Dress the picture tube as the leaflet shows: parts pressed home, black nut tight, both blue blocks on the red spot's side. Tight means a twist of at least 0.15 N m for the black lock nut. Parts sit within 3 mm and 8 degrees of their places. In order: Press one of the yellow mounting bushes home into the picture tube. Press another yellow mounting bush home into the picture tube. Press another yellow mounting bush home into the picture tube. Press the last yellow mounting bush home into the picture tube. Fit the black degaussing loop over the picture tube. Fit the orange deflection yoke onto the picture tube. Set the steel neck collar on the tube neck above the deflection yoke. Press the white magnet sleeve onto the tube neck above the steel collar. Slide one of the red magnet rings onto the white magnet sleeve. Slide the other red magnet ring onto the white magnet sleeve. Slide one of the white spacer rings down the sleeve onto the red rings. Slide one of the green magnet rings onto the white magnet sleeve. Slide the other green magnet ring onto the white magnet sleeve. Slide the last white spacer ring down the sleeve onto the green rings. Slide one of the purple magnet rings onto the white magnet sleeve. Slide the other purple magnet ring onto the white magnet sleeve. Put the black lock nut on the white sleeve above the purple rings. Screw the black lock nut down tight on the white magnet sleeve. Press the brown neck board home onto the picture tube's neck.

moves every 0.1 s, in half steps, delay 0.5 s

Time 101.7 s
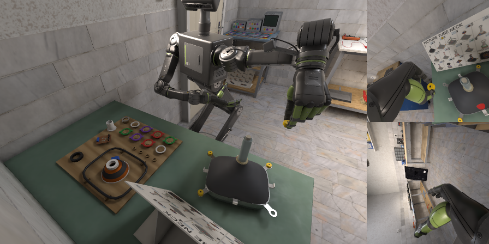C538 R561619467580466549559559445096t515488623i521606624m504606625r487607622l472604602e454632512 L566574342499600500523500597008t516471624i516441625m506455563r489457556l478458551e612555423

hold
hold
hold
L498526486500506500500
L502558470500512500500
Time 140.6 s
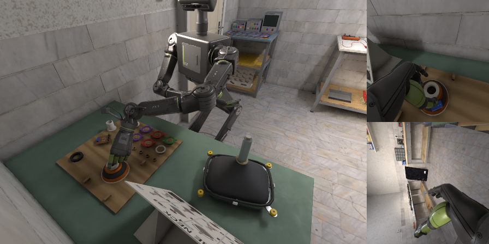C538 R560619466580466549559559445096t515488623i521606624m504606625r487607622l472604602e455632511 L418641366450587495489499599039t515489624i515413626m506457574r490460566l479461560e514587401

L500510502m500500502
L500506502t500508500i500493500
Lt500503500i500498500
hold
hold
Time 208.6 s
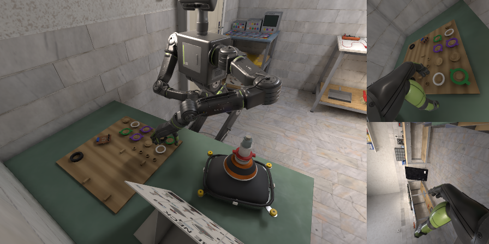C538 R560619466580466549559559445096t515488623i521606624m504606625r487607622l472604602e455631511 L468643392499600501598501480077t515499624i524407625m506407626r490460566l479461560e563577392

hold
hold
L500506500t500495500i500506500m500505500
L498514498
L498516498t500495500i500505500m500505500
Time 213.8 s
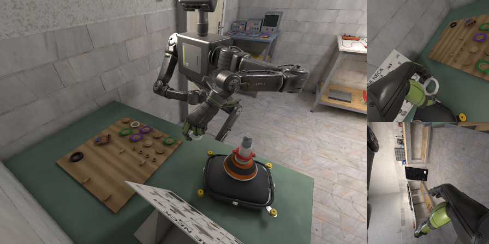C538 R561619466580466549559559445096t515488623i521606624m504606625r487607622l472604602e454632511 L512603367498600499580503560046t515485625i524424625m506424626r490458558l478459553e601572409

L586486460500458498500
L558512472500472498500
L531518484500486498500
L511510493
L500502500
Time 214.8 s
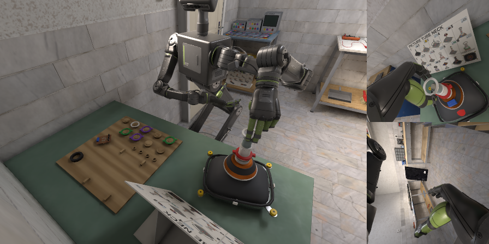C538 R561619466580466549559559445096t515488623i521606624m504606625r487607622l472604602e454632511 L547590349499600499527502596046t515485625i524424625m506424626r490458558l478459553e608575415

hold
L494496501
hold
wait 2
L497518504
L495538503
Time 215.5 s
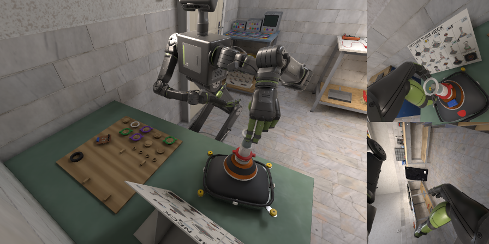C538 R561619466580466549559559445096t515488623i521606624m504606625r487607622l472604602e454632511 L546590349499600498527502596046t515485625i524424625m506424626r490458558l478459553e608575415

L497544504
L498540502
L500524502
hold
hold
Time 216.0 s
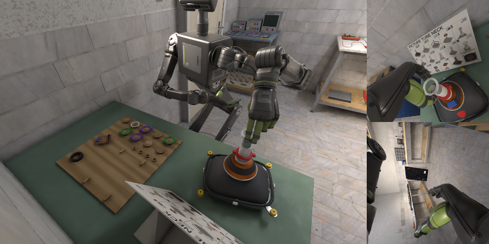C538 R561619466580466549559559445096t515488623i521606624m504606625r487607622l472604602e454632511 L546594349499600498527502596046t515485625i524424625m506424626r490458558l478459553e609575416

hold
L498498500
L498502500
L498508502
L498510502
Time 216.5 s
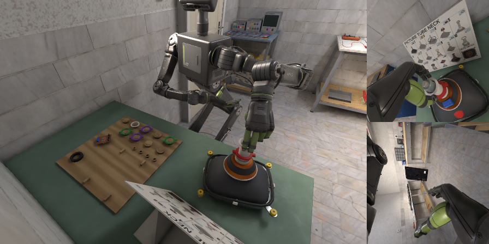C538 R561619466580466549559559445096t515488623i521606624m504606625r487607622l472604602e454632511 L546600349499600498527502596046t515485625i524424625m506424626r490458558l478459553e610575418

hold
L500500502
hold
hold
L498514502
L500530502e507508509
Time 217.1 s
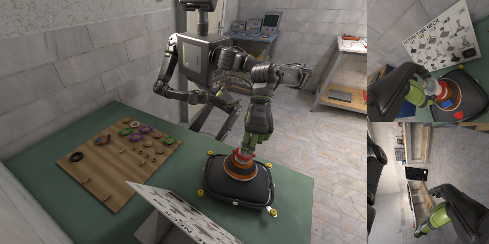C538 R561619466580466549559559445096t515488623i521606624m504606625r487607622l472604602e454632511 L546602349500600498527502596046t515485625i524424625m506424625r490458558l478459553e611575418

L500536502e507510509
L499534504502500500500m500503499
L497518504t500496499i500504499m500505499
Li500504500
Lt500496499
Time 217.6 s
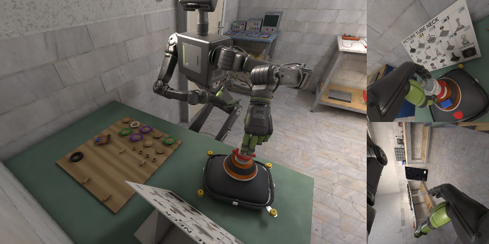C538 R561619466580466549559559445096t515488623i521606624m504606625r487607622l472604602e454632511 L546605349500600498528503596041t515481624i524424625m506424625r490458558l478459553e611576419

hold
hold
L498498502
hold
hold
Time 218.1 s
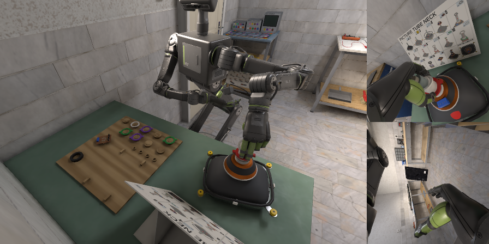C538 R561619466580466549559559445096t515488623i521606624m504606625r487607622l472604602e454632511 L546610349499600498527502596035t515478624i524427626m506430624r490458558l478459553e612577420

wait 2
Lt500497500i500502499m500500501
Lt500503501i500496500m500494501r500500502l500500502
Lt500511501i500489500m500487501r500501504
Lt500515500i500486500m500484500l500501505
Lt500514500i500490500m500487500r500503504
Lt500507500i500495500m500494500r500502503l501501503
Lt500502500m500499500r500500502
Lr500499501l501500501
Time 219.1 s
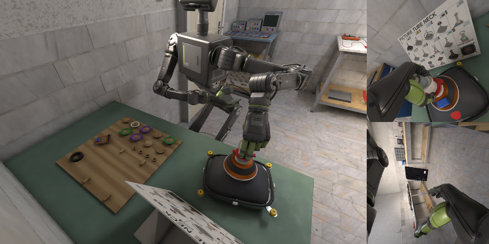C538 R561619466580466549559559445096t515488623i521606624m504606625r487607622l472604602e454632511 L546610349499600498528502596043t515481625i524423626m506424625r490459560l478459555e612577420

Lr500499501l500500501
Lr500500502
Lr500500501
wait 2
L500488500504500499500t500498500i500501500m500501500
L500478498511502495500t501493500i500503500m500503500r500499498l500500498
L498478498513502496500t500498500i500501500m500501500r500499500l501500500
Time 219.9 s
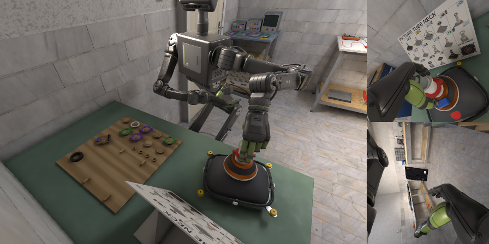C538 R561619466580466549559559445096t515488623i521606624m504606625r487607622l472604602e454632511 L546610349499600498528502596066t515494625i524413626m506413625r490460566l479461560e612577420

L496482499515502496500t500494500i500503500m500504500r500499499l500500498
L496484499515504496500t500502500i499500500m500501500r500500501l500500501
L498486500513504496500i500499500m500499500
L498490500511504493500i500499500m500499500
L498492500513504494500m500499500
L498492500513504496500
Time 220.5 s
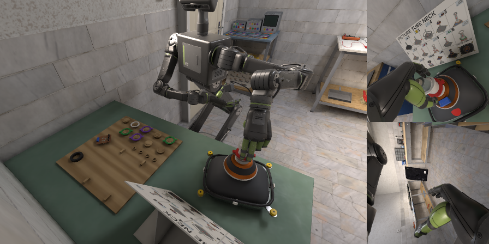C538 R561619466580466549559559445096t515488623i521606624m504606625r487607622l472604602e454632511 L546606349502600506528494596060t515490625i524415626m506414625r490459565l479461559e608575416

L498492500513506496500
L498494500513506494500
L498494498511504493500
L498494500511504495500
L498496502511506495500
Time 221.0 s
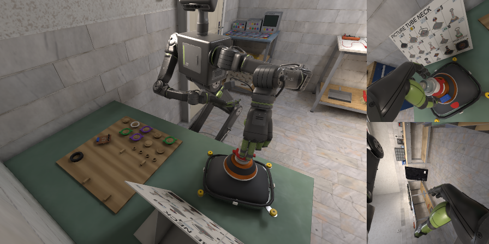C538 R561619466580466549559559445096t515488623i521606624m504606625r487607622l472604602e454632511 L546604349507598519531480593061t515491625i524415626m506415625r491460566l479461560e604573411

L498496502506504497500
hold
hold
hold
hold
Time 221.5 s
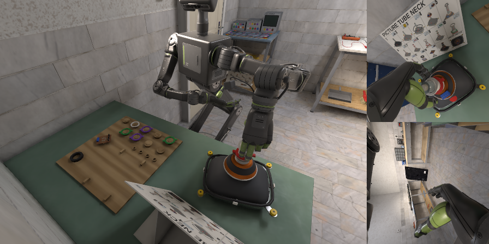C538 R561619466580466549559559445096t515488623i521606624m504606625r487607622l472604602e454632511 L545603349513594531535467588062t515491625i524415626m506415625r491460566l479461560e598571407

L500498502
hold
L502498502
hold
L500498502
hold
L498498502498500500500t500495500i500505500m500505500
L498498502496500501500
L500500502m500505500
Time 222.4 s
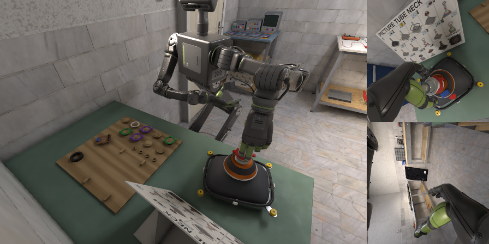C538 R561619466580466549559559445096t515488623i521606624m504606625r487607622l472604602e454632511 L546603349514594531535466587062t515491625i524415626m506415625r491460566l479461560e598571407

L500498502498500502500t500496500i500505500m500505500
L500498502t500496500i500505500m500505500
Lt500496500i500505500m500505500
Lt500501500i500501500m500505500
Lt500498500i500502500m500501500
Lt500493499i500503499m500502499r500500498l500500498
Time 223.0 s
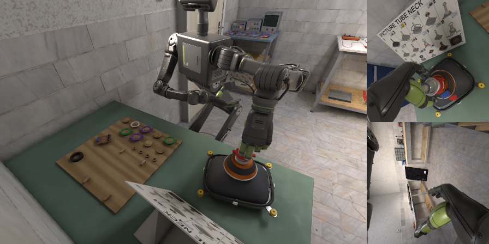C538 R561619466580466549559559445096t515488623i521606624m504606625r487607622l472604602e454632511 L546603348513595529536468588051t515486625i524420626m506421625r491460566l479461560e599572407

L499496504498500500500r500500497l501500497
L499492504494500503500t500492499i500504499m500503499
L499490504491498505500m500504499r499500497l501499497
L499492504491500505500r499500497
L501494504492500503500t501493499i499504500l500500498
L501494504490500503500r500499498l500500498
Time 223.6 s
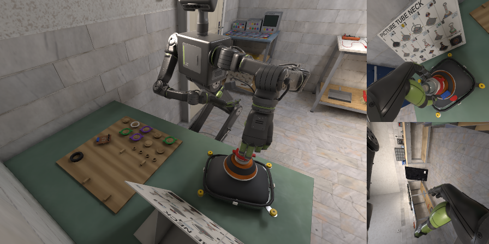C538 R561619466580466549559559445096t515488623i521606624m504606625r487607622l472604602e454632511 L546603348513595529536469588046t515484624i524423625m506424625r491460564l479461558e599572407

L499494504489500505500
L499494504491500505500
L499496504492500503500r500499499l500499499
L499496504492500503500
L499496504491500505500
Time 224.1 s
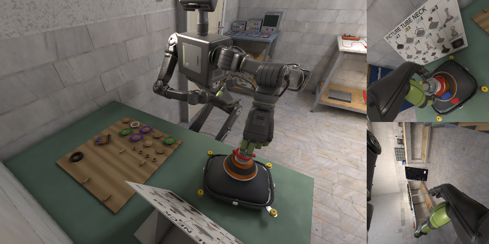C538 R561619466580466549559559445096t515488623i521606624m504606625r487607622l472604602e454632511 L546602348509597520536478590045t515484624i524423625m506424625r490460560l479460554e603573410

L499496504491500505500
L501496504492500503500
L501496504490500503500
L499496504489500505500
L499496504491500505500
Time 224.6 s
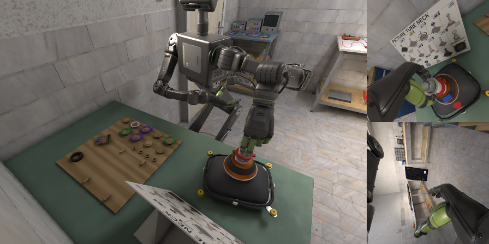C538 R561619466580466549559559445096t515488623i521606624m504606625r487607622l472604602e454632511 L546601348505599512537487592045t515484624i524423625m506424625r490458559l478459553e606574413

L499496504491500505500
L499496504491500505500
L499496504494500503500
hold
hold
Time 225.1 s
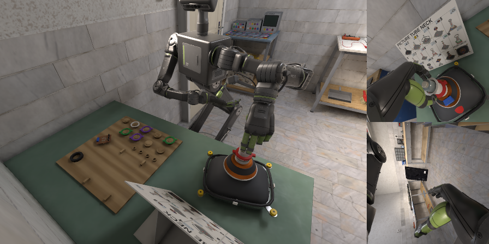C538 R561619466580466549559559445096t515488623i521606624m504606625r487607622l472604602e454632511 L546600349501600502537498593045t515484624i524423625m506424625r490458559l478459553e609575417

hold
L498500502
L498502500
L498506500
L498508502
L499506504
hold
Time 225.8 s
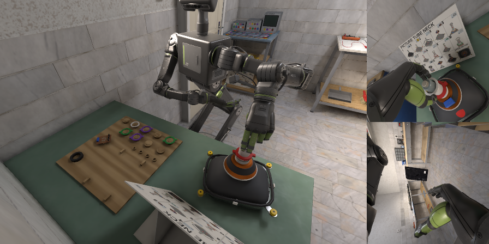C538 R561619466580466549559559445096t515488623i521606624m504606625r487607622l472604602e454632511 L546600349499600498537502593045t515484624i524423625m506424625r490458559l478459553e611576419

hold
hold
L498514500e498508500
L498528502
L498534502
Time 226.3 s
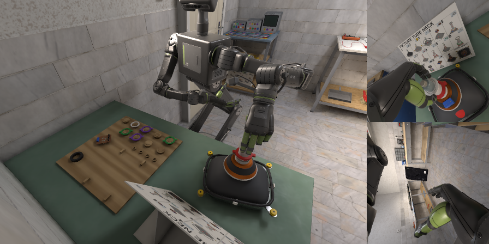C538 R561619466580466549559559445096t515488623i521606624m504606625r487607622l472604602e454632511 L546602349499600499537502593045t515484624i524423625m506424625r490458559l478459553e612576420

L498532502
L498518502
hold
hold
L500500502t500497500i500502500m500502500
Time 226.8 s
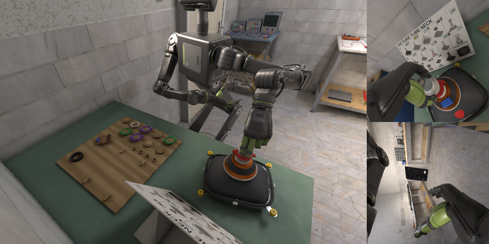C538 R561619466580466549559559445096t515488623i521606624m504606625r487607622l472604602e454631511 L546609349499600499537502593045t515484624i524424625m506424625r490458559l478459553e612577420

Lt501500500i500501500m500501500
Lt500502500i500498500m500498500
L498494502t500504500i500496500m500496500
L498468502t500510500i500488500m500488500r500500502l500500502
L498438502t500516500i500482500m500482500r500501504
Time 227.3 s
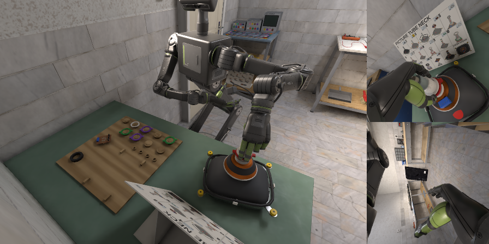C538 R561619466580466549559559445096t515488623i521606624m504606625r487607622l472604602e454631511 L546610349499600498537502593045t515484624i524423625m506424625r490458559l478459553e613577421

L495414503t500512500i500486500r500501505l501503503
L484408510i500494500r500501505l501502503
L448452525500498498500r500501503l500501504
L413506542r500500502
L400538551498498500500r500500501l500500502
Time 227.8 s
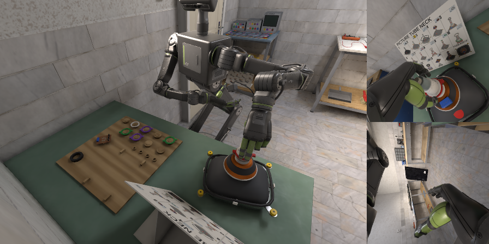C538 R561619466580466549559559445096t515488623i521606624m504606625r487607622l472604602e454631511 L546604349499600498537502593069t515495625i524411626m506412625r490459560l478459554e612576420

L404550553500496500500
L408558554
L412562552500498500500
L416564555
L419566557500496502500
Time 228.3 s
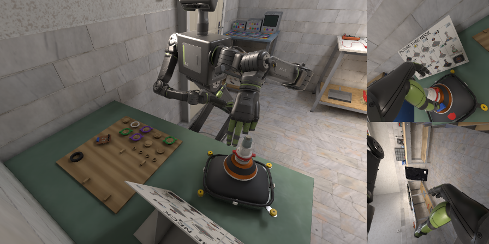C538 R561619466580466549559559445096t515488623i521606624m504606625r487607622l472604602e454631511 L527598358499600498536502593082t515502624i524405626m506405625r490460566l478461559e605573412

L423566562
Re500500498 L424566564500496500500e427500461
L428566567e416500462
L429562571500498500500
L435562578500496500500
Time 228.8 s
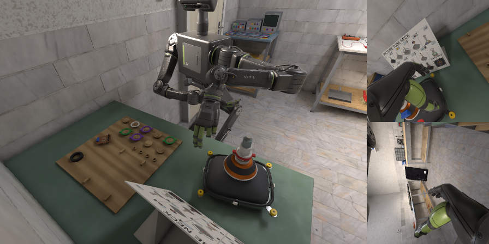C538 R561619466580466549559559445096t515488623i521606624m504606625r487607622l472604602e454631511 L506614371500600498534502594082t515502624i524405626m506405625r490460566l478461559e591571402

L438558580
L442554585500498500500
L450548584502498500500e400526496
L464538568
L477528545500498502500
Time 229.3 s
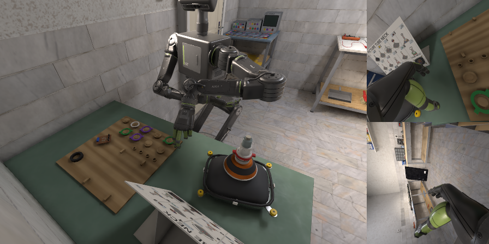C538 R560619466580466549559559445096t515488623i521606624m504606625r487607622l472604602e454631511 L485635393500600498531502595082t515502624i524405626m506405625r490460566l478461559e567574392

L490516525
hold
hold
hold
L497504504t500495500i500504499m500505500
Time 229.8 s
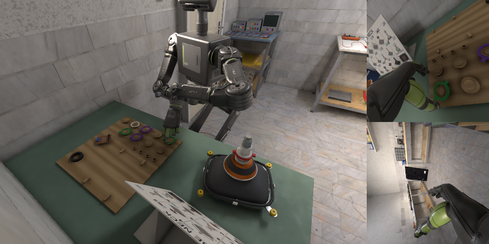C538 R560619466580466549559559445096t515488623i521606624m504606625r487607622l472604602e454631511 L474646410499600498529502596082t515502624i524405626m506405625r490460566l478461559e543581391

L497512504i500509499
L499518504t500495500i500504500m500505500
L499518504t500495500i500504500m500505500
L499516504t500497500m500502500
L500516502t500494500i500505500m500503500r500500497l500499498
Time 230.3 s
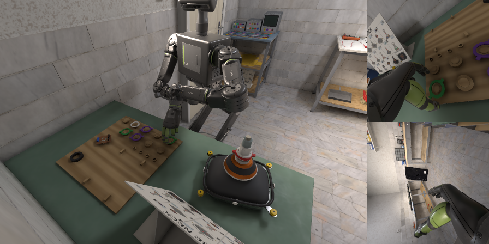C538 R560619466580466549559559445096t515488623i521606624m504606625r487607622l472604602e454631511 L474647410499600498529502596080t515501624i524406626m506406625r490460566l478461559e542582392

L500516502t500498500i500501500m500501500r499500500l501500500
L502514502m500502500r500500501
L502508502m500501500l500500501
Li500499500
hold
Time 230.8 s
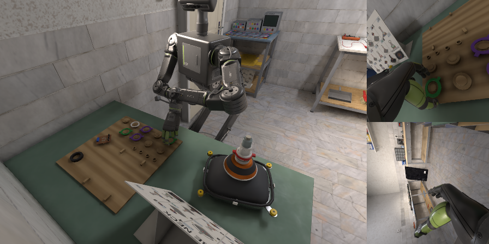C538 R560619466580466549559559445096t515488623i521606624m504606625r487607622l472604602e454631511 L474653411499600498529502596063t515492624i524415625m506413625r490460564l478461558e541585392

hold
Lt500495500i500505500m500505500
hold
L499498504t500495500i500505500m500505500
Lt499496500i500505500m500505500
Lt499496500i500505500m500505500
Lt500501500i499500500m500501500
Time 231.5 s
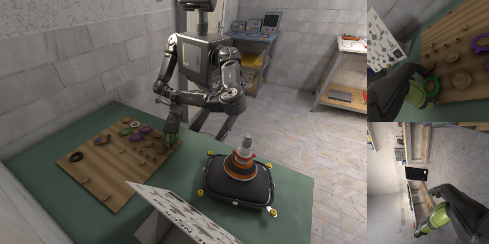C538 R560619466580466549559559445096t515488623i521606624m504606625r487607622l472604602e454631511 L474655411499600498529502596063t515492624i524414625m506414625r490460566l478461559e541586392

Lt501496500i500501500m500501500r500500499
Lt501492500i500502500r500500497l501500497
hold
Lt500493499i500504500m500504499r500500497
Li499505500r500500497l500500498
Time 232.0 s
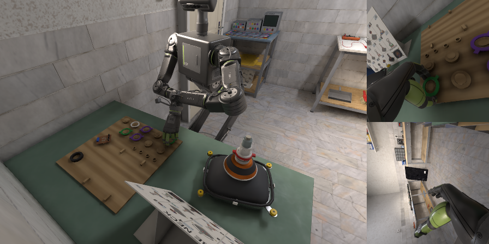C538 R560619466580466549559559445096t515488623i521606624m504606625r487607622l472604602e454631511 L474655411499600498529502596052t515488625i524421625m506421625r490460566l478461559e541586392

Lr500500497l500500498
Lr500500497l500499498
L502482498
L505456493
L518438470500502500500r500499499l500499499e546456490
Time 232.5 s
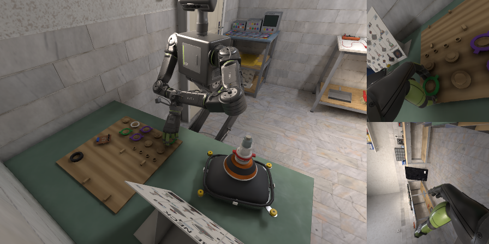C538 R560619466580466549559559445096t515488623i521606624m504606625r487607622l472604602e454631511 L474655411499600498529502596050t515486624i524421626m506421625r490460561l479461556e541586392

L539432437500506498500
L552428418500508498500
L558424417500510500500r499499499
L559418424500510500500
L560414430498510500500
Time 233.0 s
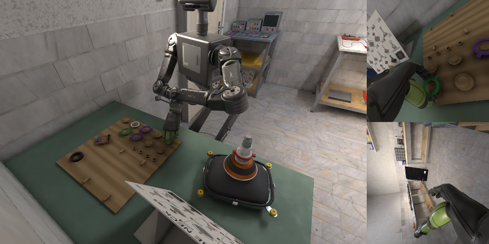C538 R560619466580466549559559445096t515488623i521606624m504606625r487607622l472604602e455631511 L477645406499600498530502595050t515487624i523421626m506422625r490459559l478459553e546581391

L564412434498512500500
L567410439500514500500
L570410445500514500500
L576410450498514500500
L579412453498514500500
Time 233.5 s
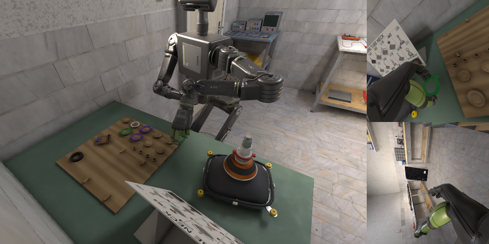C538 R561619466580466549559559445096t515488623i521606624m504606625r487607622l472604602e454631511 L493624383499600498539502592050t515487624i523421626m506422625r490458558l478459553e576572395

L583416453500514498500
L587422454500516498500
L594430451498516500500
L600446447498516500500e527518526
L601466446500516498500e517520521
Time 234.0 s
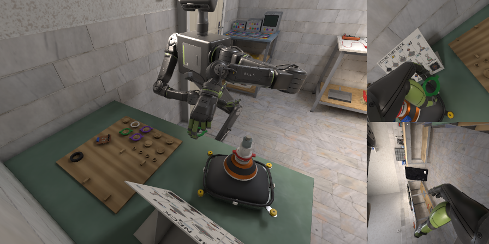C538 R561619466580466549559559445096t515488623i521606624m504606625r487607622l472604602e454631511 L514599368498600498550502586050t515486624i523421626m506422625r490458558l478459553e598571406

L584492451500512498500
L553520465498508500500
L527528482
L509512495
hold
